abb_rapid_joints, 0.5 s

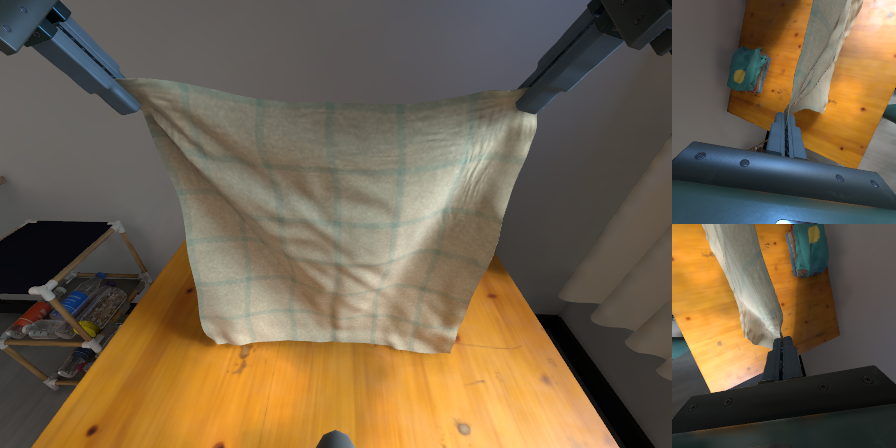R joints 147 53 -98 111 -63 87 -27, 391 -181 1169, 48 21 -85, 88 -9 47, 2. L joints 131 56 -81 108 -68 95 -33, 405 203 1164, 45 -24 -86, -89 -2 -46, 2. Torso joints 279. Base. Head 0 36. Camera 117 0 1223, 81 0 -59, 0 -100 0
T_ROB_R: MoveAbsJ [146.8,53.2,-97.9,110.8,-63.2,87.4,-26.5], vmax, fine, tool0;
T_ROB_R: g_MoveTo 1.8;
T_ROB_L: MoveAbsJ [130.8,56.3,-81.0,108.4,-68.5,94.7,-32.9], vmax, fine, tool0;
T_ROB_L: g_MoveTo 1.9;
Set_torso [279.4];
Set_base [0.0,0.0,0.0];
Set_head [-0.1,36.1];

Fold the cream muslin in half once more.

T_ROB_R: MoveAbsJ [142.5,51.3,-101.5,106.8,-66.0,83.7,-30.5], vmax, fine, tool0;
T_ROB_R: g_MoveTo 2.9;
T_ROB_L: MoveAbsJ [126.0,53.5,-83.2,103.6,-72.0,92.2,-36.4], vmax, fine, tool0;
T_ROB_L: g_MoveTo 2.9;
Set_base [0.0,-0.1,0.0];
Set_head [-0.1,36.0];
